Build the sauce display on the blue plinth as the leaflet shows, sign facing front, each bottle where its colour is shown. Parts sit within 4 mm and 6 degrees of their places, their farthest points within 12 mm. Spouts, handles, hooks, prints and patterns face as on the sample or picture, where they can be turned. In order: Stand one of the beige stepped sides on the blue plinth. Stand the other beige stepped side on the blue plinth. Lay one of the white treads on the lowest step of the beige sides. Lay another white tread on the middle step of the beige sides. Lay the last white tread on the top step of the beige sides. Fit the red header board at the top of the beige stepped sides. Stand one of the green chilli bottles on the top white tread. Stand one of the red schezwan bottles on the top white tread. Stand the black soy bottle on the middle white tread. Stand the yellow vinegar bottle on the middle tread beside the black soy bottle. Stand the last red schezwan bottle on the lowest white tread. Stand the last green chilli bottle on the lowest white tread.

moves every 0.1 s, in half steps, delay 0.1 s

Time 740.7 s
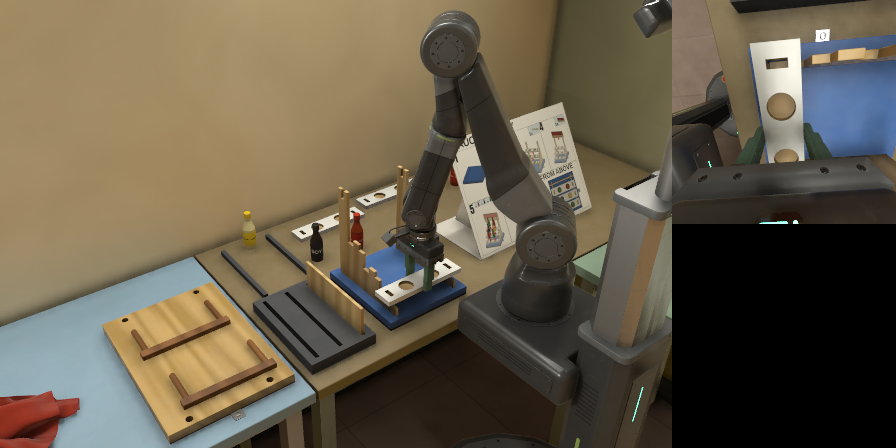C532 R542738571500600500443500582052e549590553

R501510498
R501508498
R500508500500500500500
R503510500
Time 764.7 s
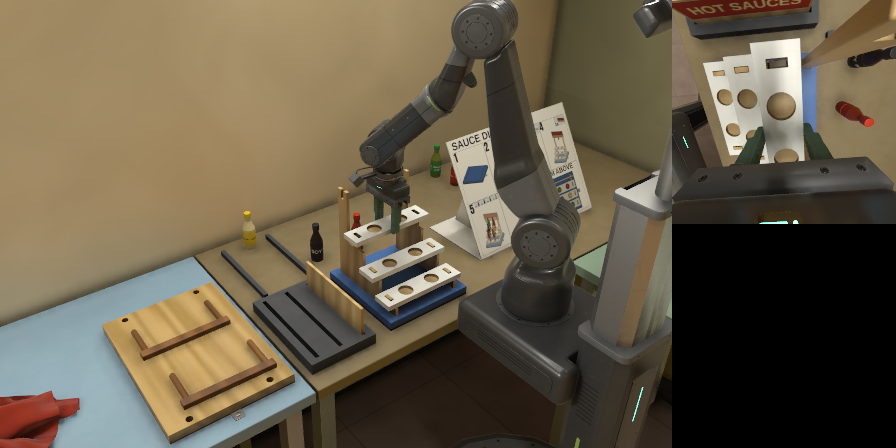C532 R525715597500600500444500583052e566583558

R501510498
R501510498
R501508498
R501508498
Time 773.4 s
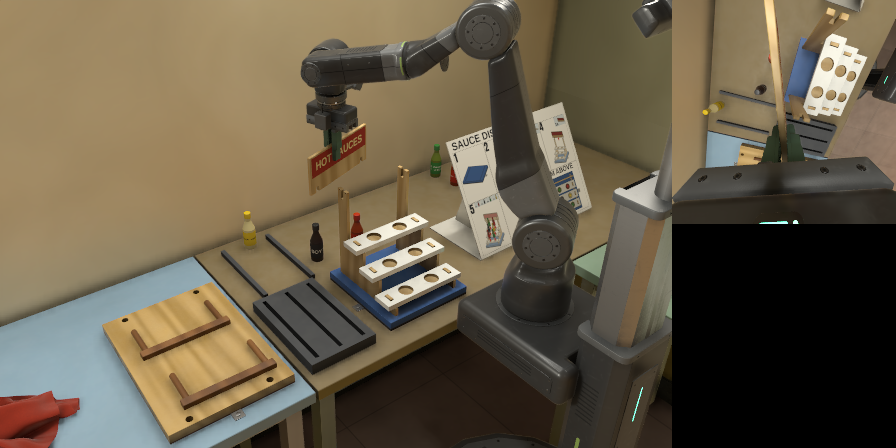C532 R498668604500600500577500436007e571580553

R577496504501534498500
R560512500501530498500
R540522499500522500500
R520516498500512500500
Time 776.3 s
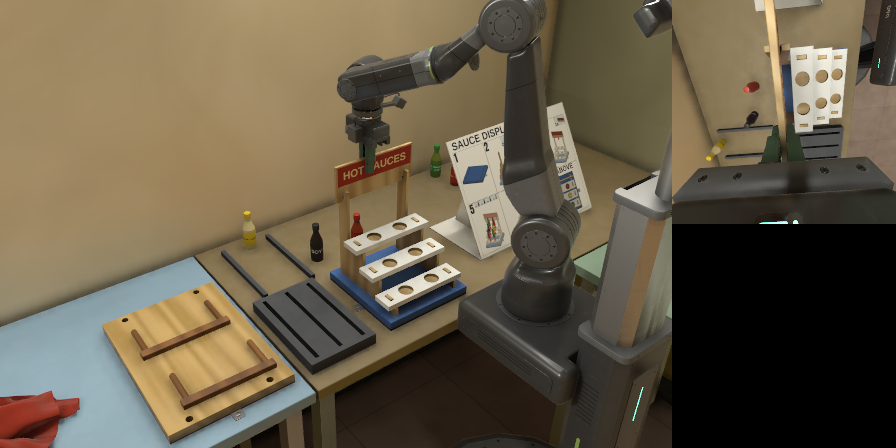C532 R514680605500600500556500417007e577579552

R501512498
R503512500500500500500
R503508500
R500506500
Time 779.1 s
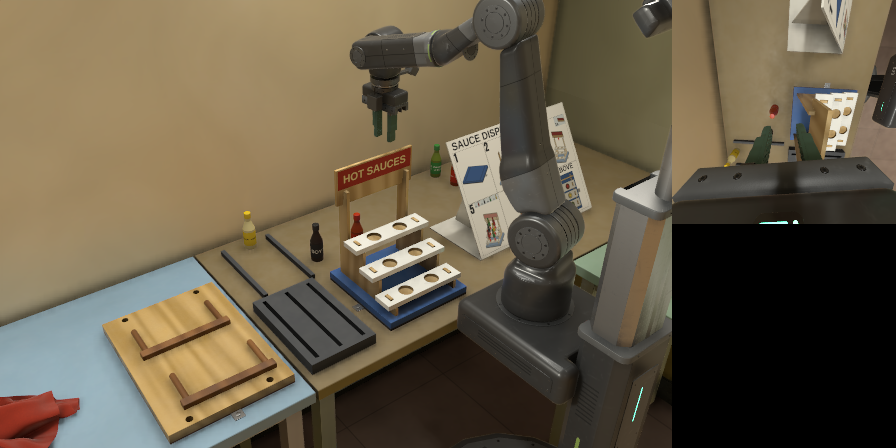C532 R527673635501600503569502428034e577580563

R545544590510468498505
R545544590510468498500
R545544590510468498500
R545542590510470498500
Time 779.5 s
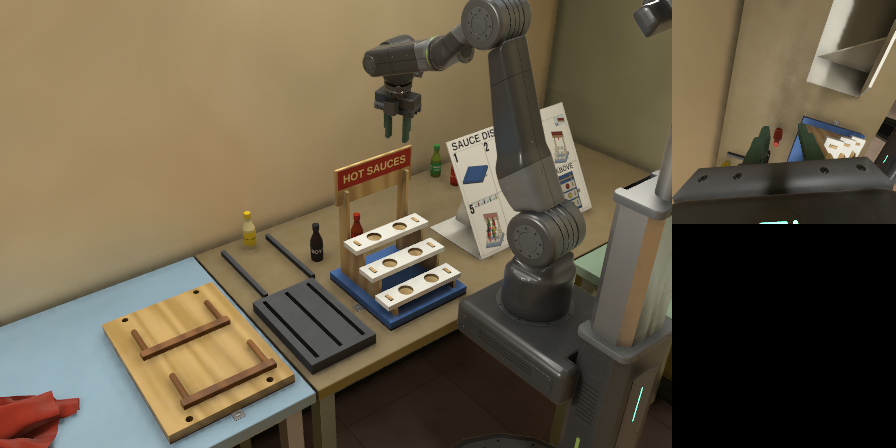C532 R537684657500599510586505449039e573586578

R546542588510470498505
R549542588510468498500
R549540588510468498500
R546538588511470499500
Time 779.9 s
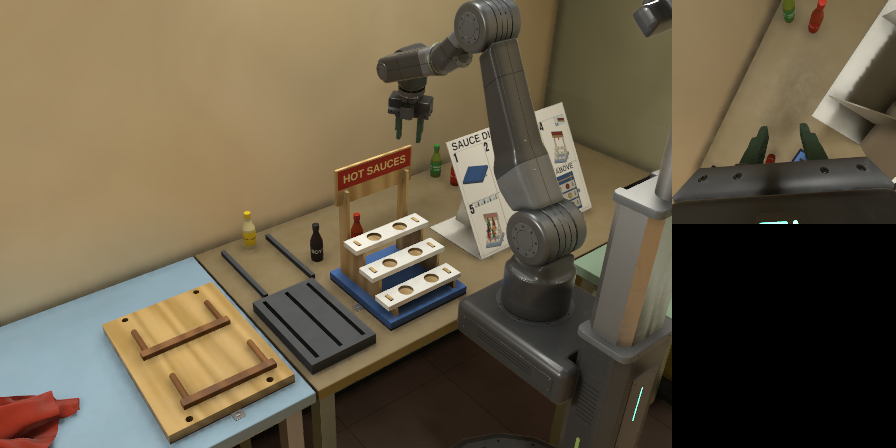C532 R546692675499599516595506469044e573591588

R546540588511470496500
R548540587511468496500
R546538588510468498500
R546536588510468498500
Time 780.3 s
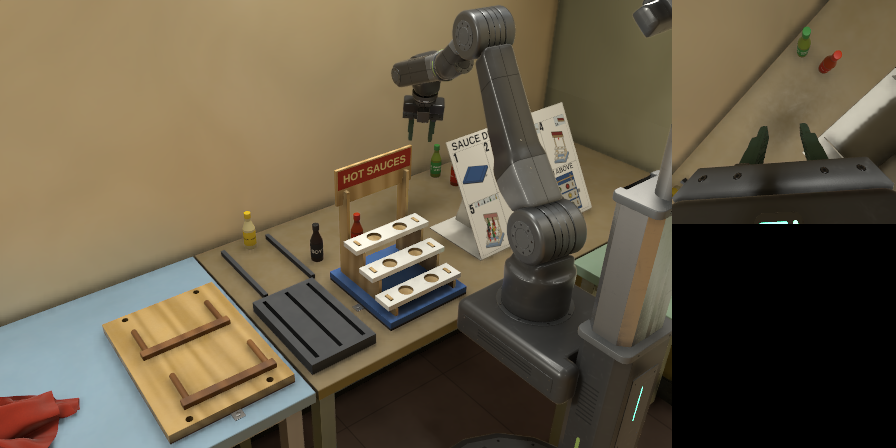C532 R556701695496597522600505492044e575599602

R546538588510470498500
R546540588510470498500
R545540587510468498500
R542540584510470498500
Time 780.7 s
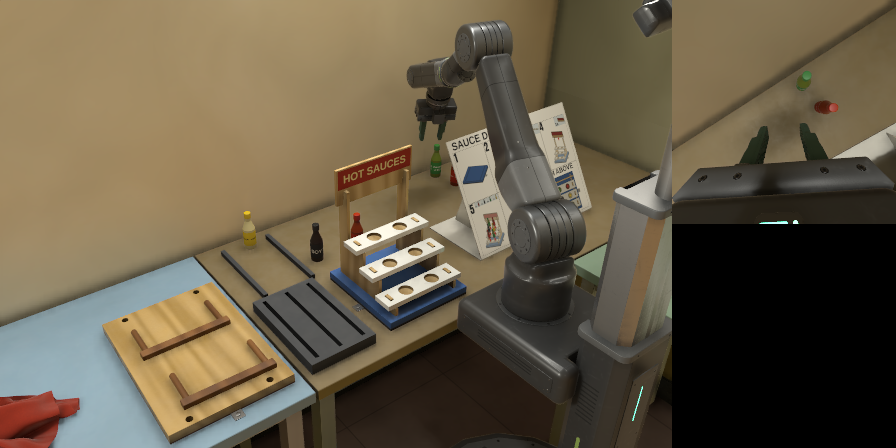C532 R566710714492596527599504516044e579611616

R538540579510472498500
R527538564507476498500
R518532547506482499500
R508516522506490499500
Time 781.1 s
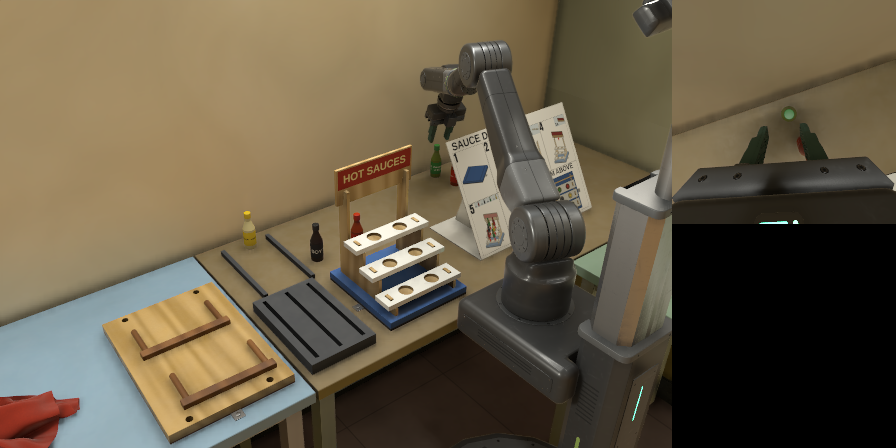C532 R575719732488595530593501536044e583626629

R502502504503496500500
R498496496
hold
hold
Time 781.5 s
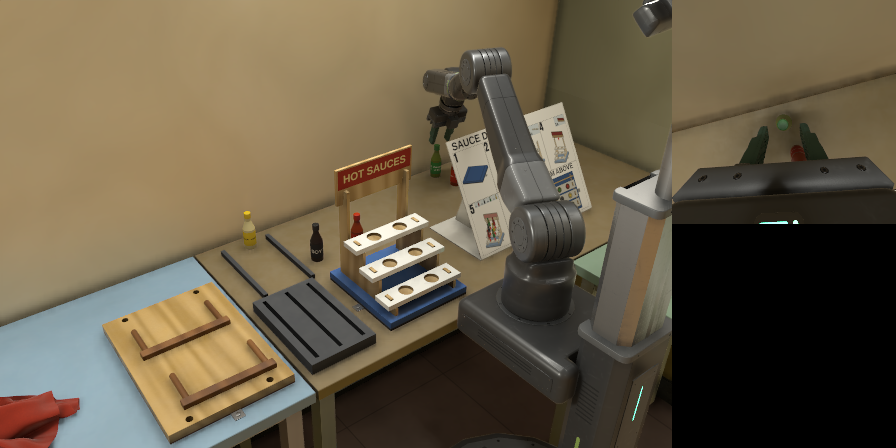C532 R576722735486594531591500541044e584629631

hold
R498496496
R497496495
hold
hold
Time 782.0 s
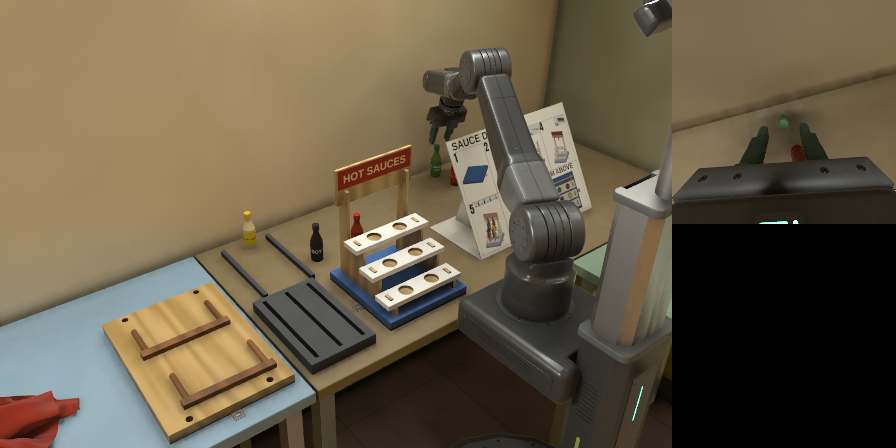C532 R575722735486594531591500541044e584629631

hold
R496522505
R493546512500500500486
R491552514
R494536511
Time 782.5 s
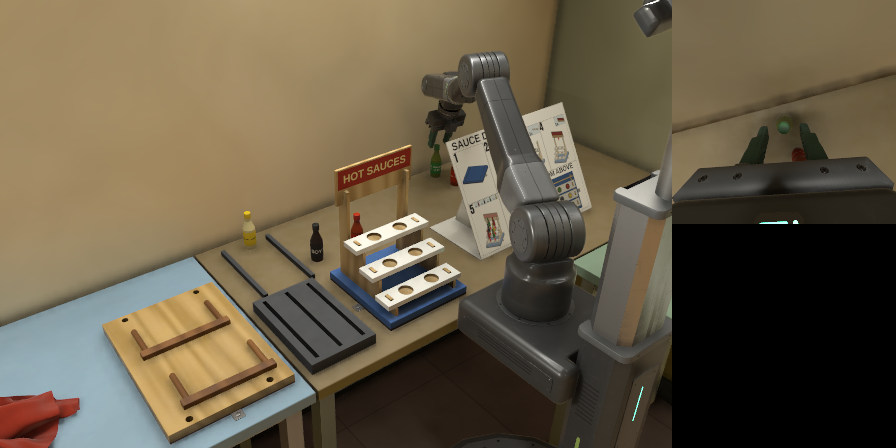C532 R575727736486594531591500541044e583633633

R497516503
hold
hold
R500498497500500500470
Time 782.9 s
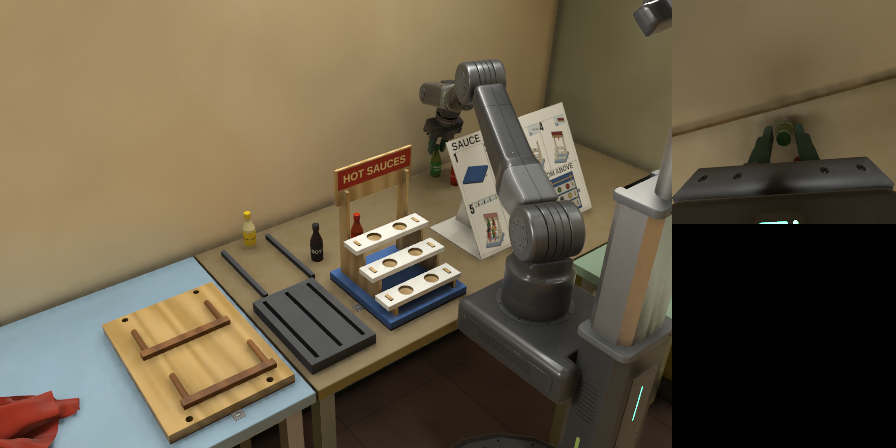C532 R574732738486594531591500541030e582637635

hold
hold
hold
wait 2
R498468493
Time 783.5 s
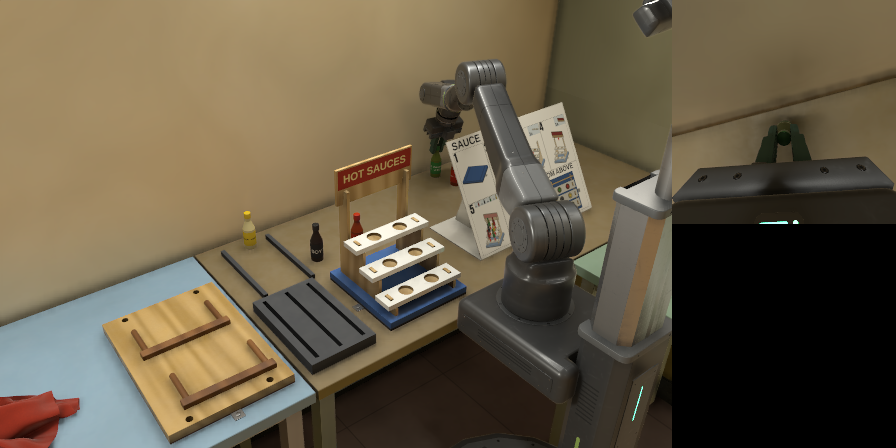C532 R574732738486594531591500541017e582638635

R493434486500498500500
R488408474501494498500
R482404459500490500500
R478404445500488500500
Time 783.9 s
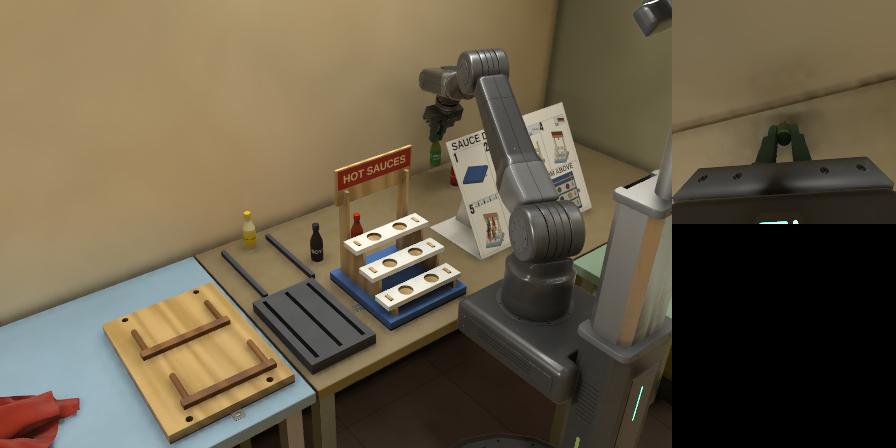C532 R572718734486594531590500544017e582630631

R473410436500488500500
R470416430500490500500
R471420426500490500500
R472424422500490500500
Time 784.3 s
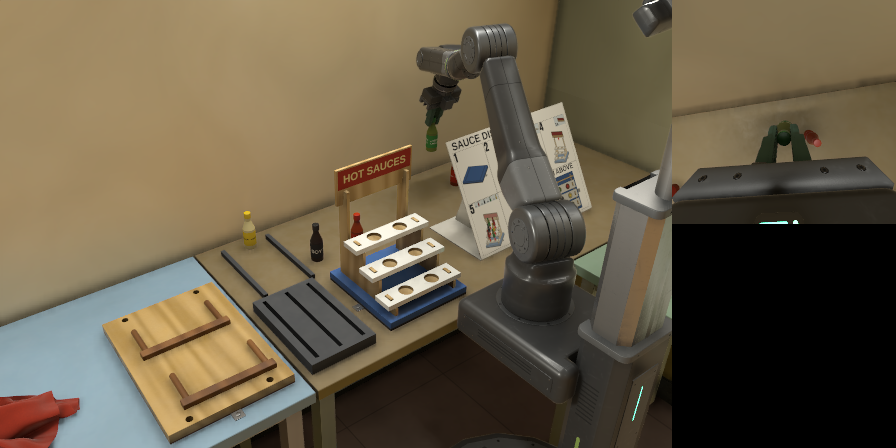C532 R566697719482594530586500552017e582608614

R471426419500490500500
R471430416498488499500
R470432415498488499500
R472436414500490500500
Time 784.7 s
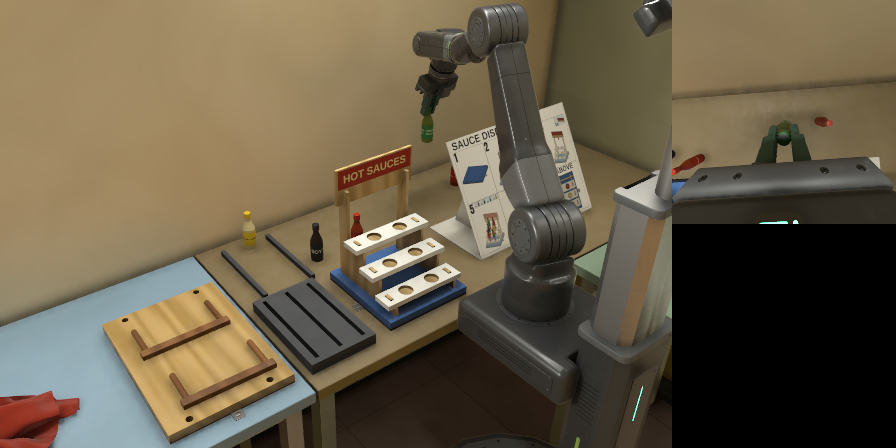C532 R560684703481594528582499558017e582597602

R473438410499490502500
R476440407499488502500
R479440407500488500500
R483442405498490499500
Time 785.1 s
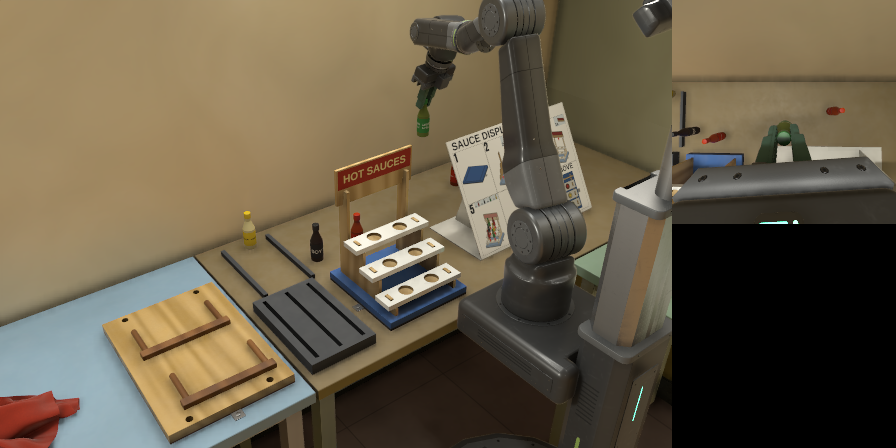C532 R554669681478594527576499565017e585584580

R484446403498490499500
R488450402500492500500
R495452400500494500500
R502456398
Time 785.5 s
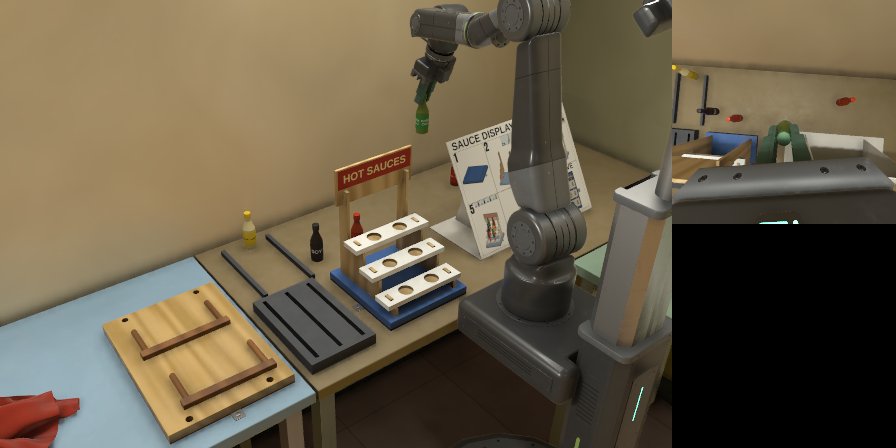C532 R551660663477594525572499569017e589579565

R503462396
R506472393
R506482393
R502498392
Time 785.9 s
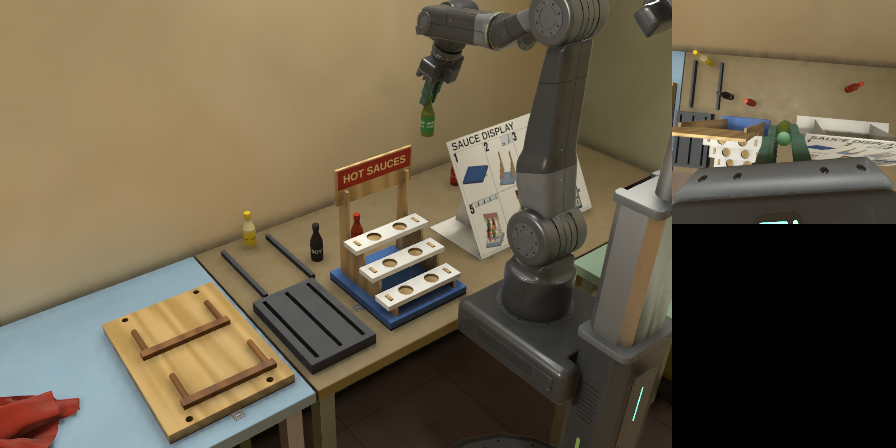C532 R552653640477594525572499570017e598575545

R493512393
R479530400
R465544411
R452554423
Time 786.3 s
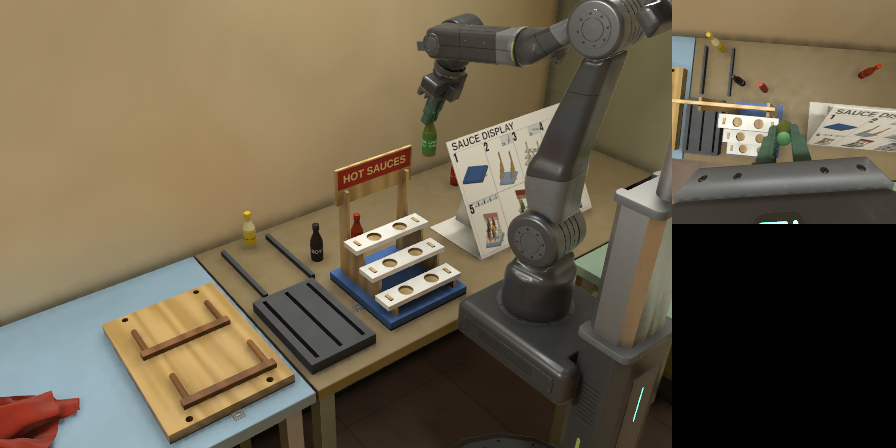C532 R548658616477594525572499569017e612576529

R443558431
R436564439
R434566445
R429568451
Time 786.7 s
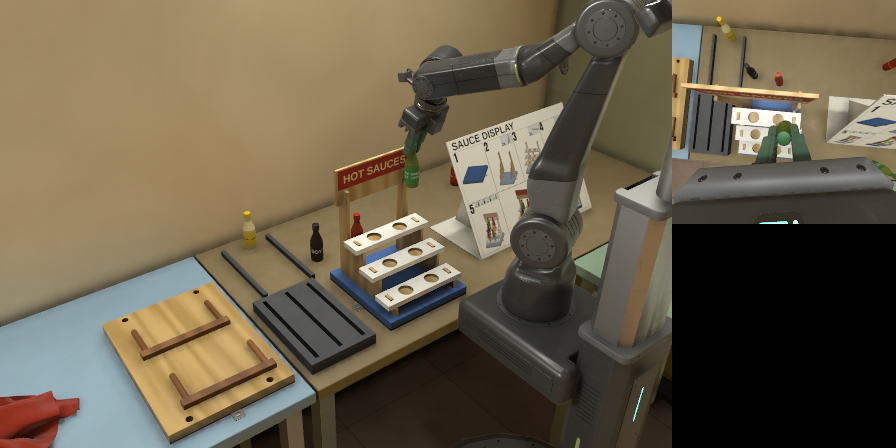C532 R535672602477594525572499569017e611575534

R428570455
R430572462
R436570470
R449562483499500502500
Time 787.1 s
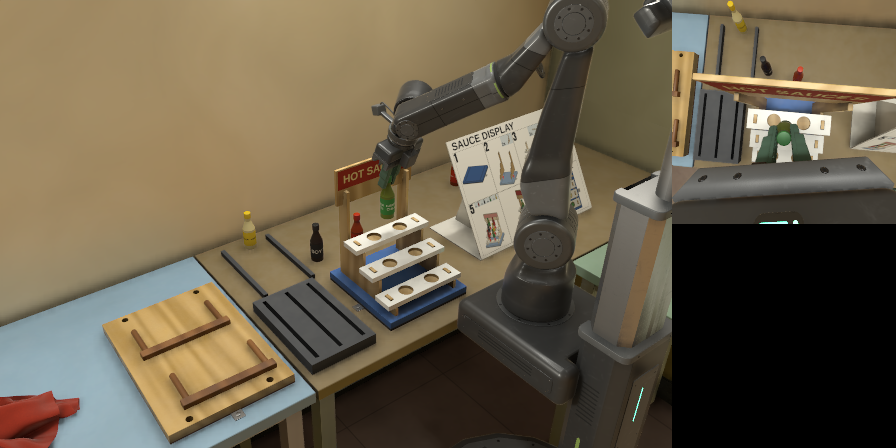C532 R522685594477594525572499570017e600575539

R464550493
R483528499
hold
hold
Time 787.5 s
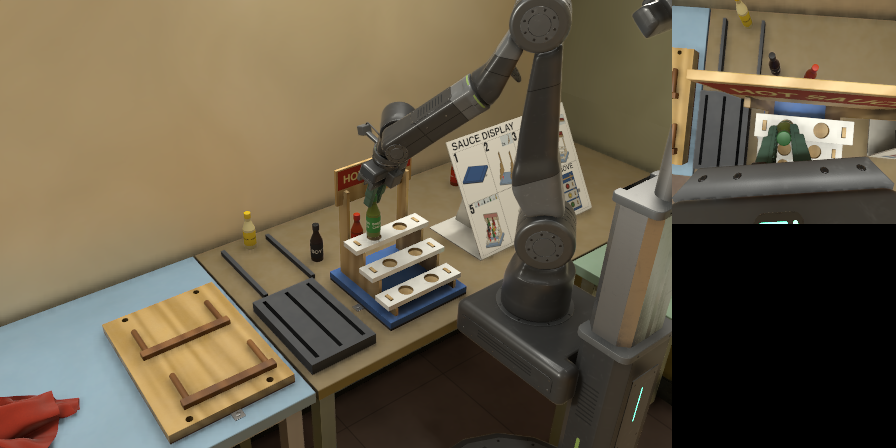C532 R515694592477594525572500570017e587576543

hold
hold
R502500504
R503500505
hold
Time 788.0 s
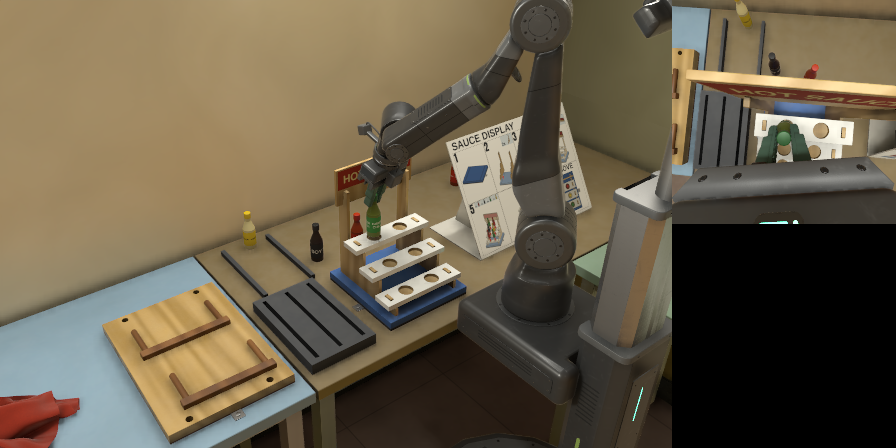C532 R516694593477594525572500570017e587576544

hold
hold
R501504498
R501508498
R501510498
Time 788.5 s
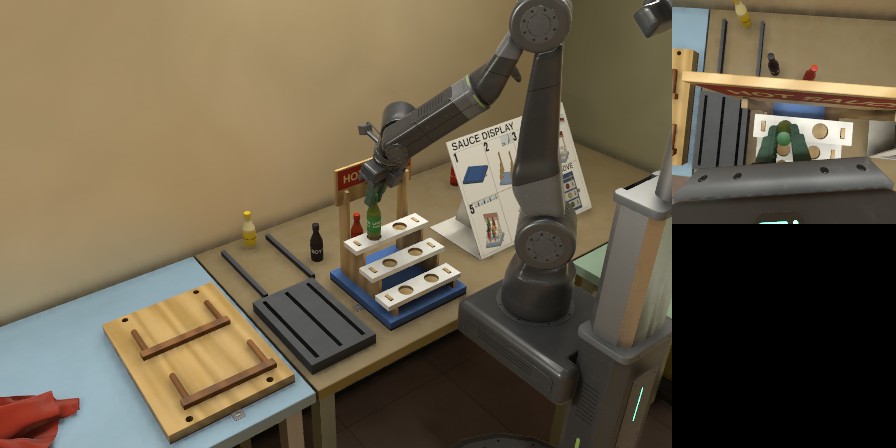C532 R516695593477594525572500570017e586576544

R502508501
R502508501
R500508500
R501508498
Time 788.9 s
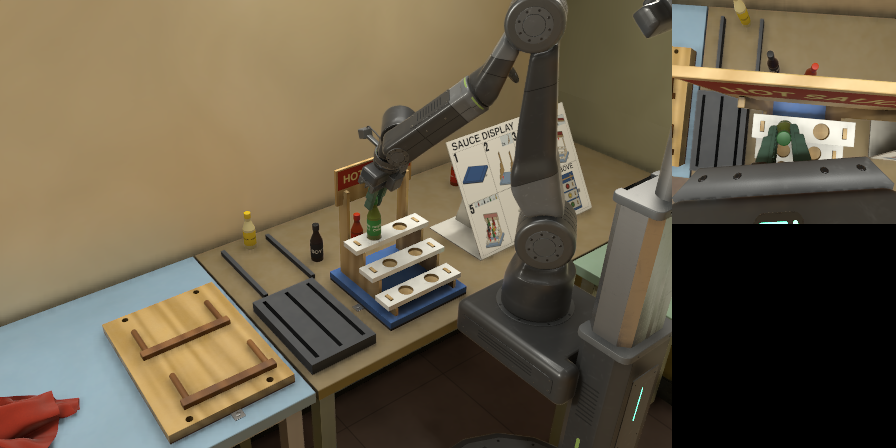C532 R516697593477594525572500570017e584576545

R503508500
R503506500
hold
hold
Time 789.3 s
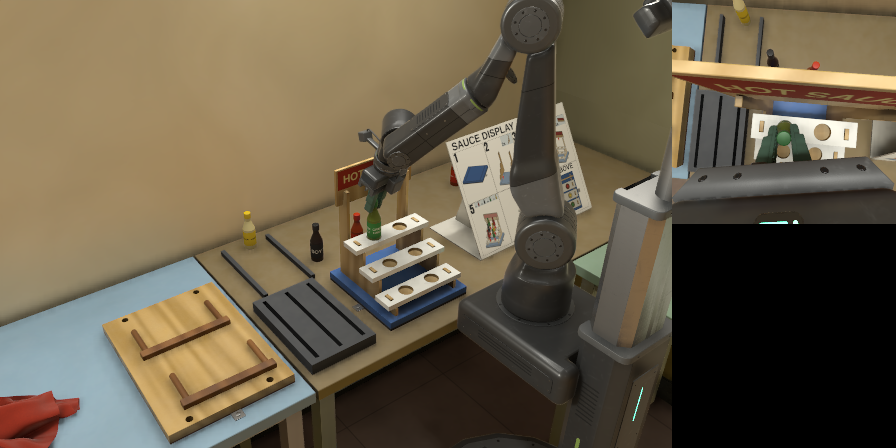C532 R516698593476594525572500570017e583576545

R500502500500500500523
hold
hold
R502500501
hold
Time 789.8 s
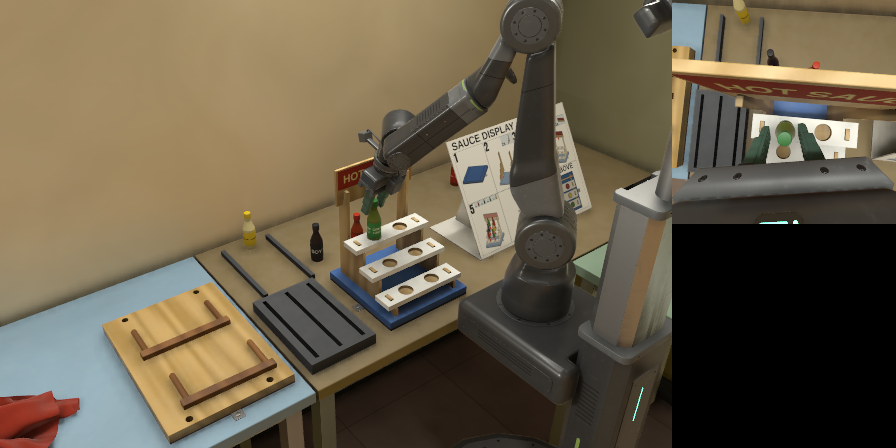C532 R516699593476594525572500570040e583577545

hold
hold
R508472494
R516442487
R527422489
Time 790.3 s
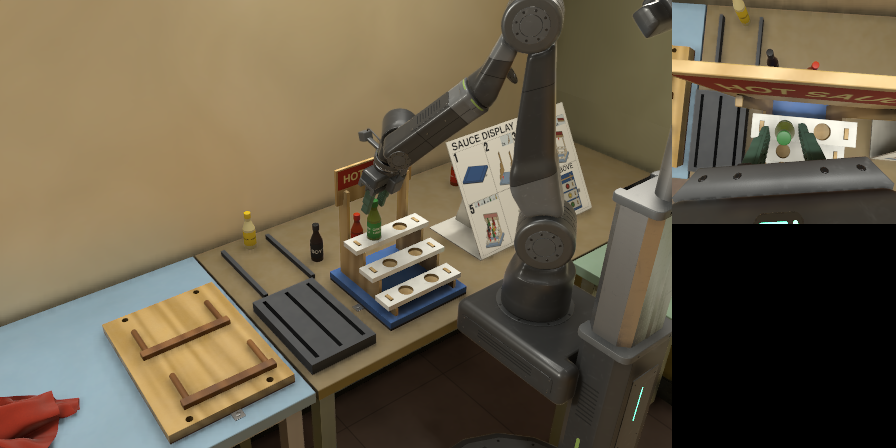C532 R516696593477594525572500570040e585576544

R533416501
R538420524500508500500
R541428547498514499500
R546440570498516499500
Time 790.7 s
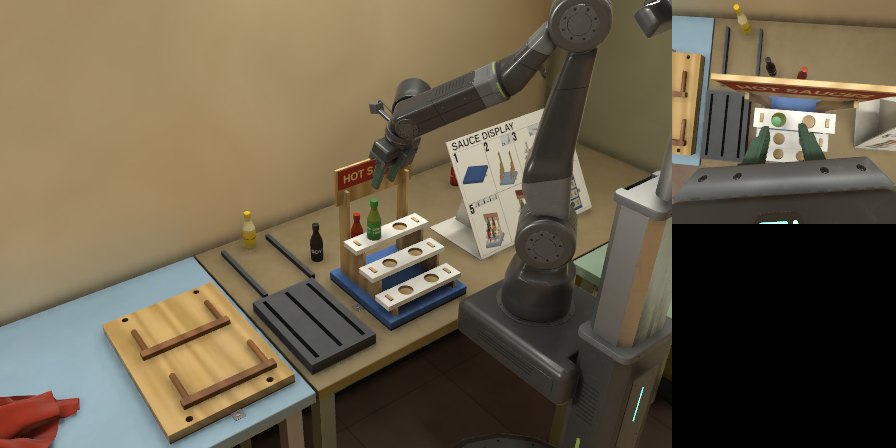C532 R524677595477594526574500567040e605575537

R547452584500516500500
R548464592501518498500
R544474597501518498500
R540484601500518500500
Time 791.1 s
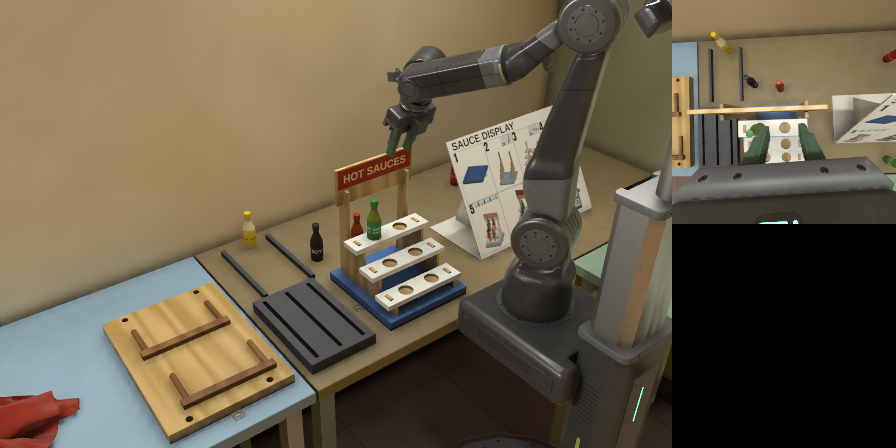C532 R533668610480594527581500559040e606575536

R539490606501518498503
R537496606501518498500
R534502606501518498500
R531508607503518500500
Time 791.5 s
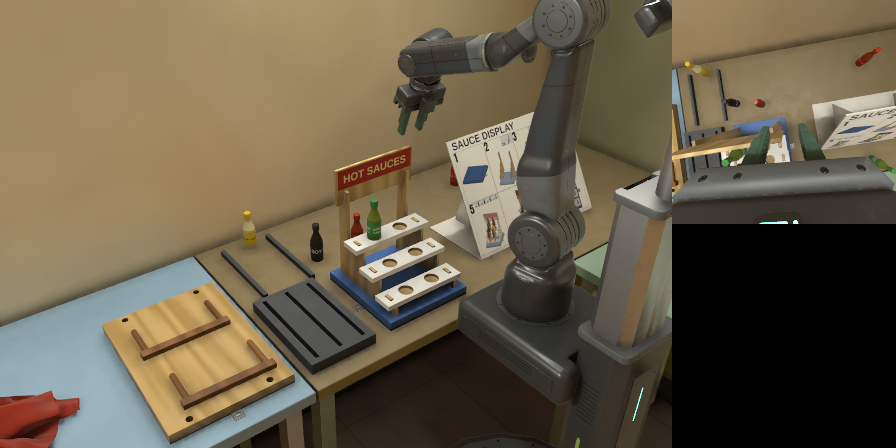C532 R541665632484594529588500548040e598575543

R528514607503518500500
R527520605500518500500
R525526604500518500500
R525534601501518498500
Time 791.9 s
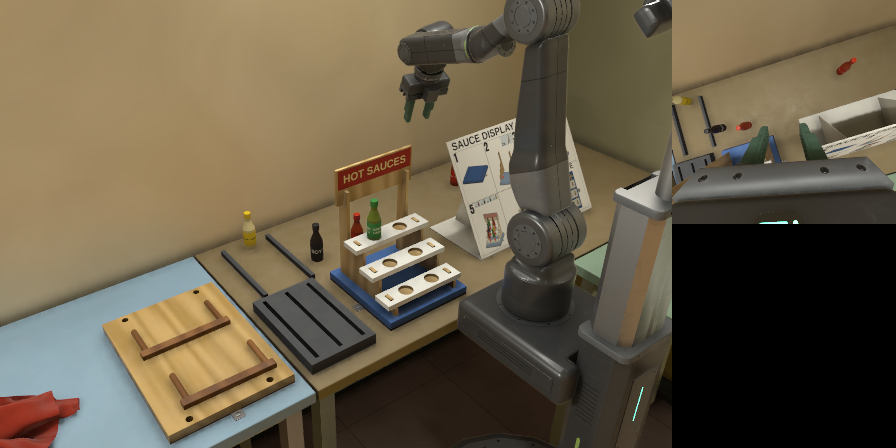C532 R548668655488594531593500536043e589577558

R525540599503516500503
R527544596503516500500
R531550591501518498500
R535556583500518500500
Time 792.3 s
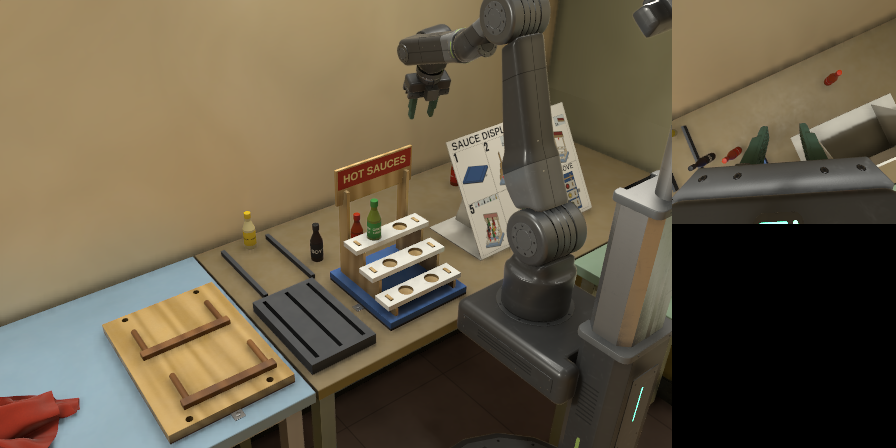C532 R554677679493594533598500522046e581586581

R538560579502518501500
R545562574503518500500
R551564566501516498500
R555566562500516500500
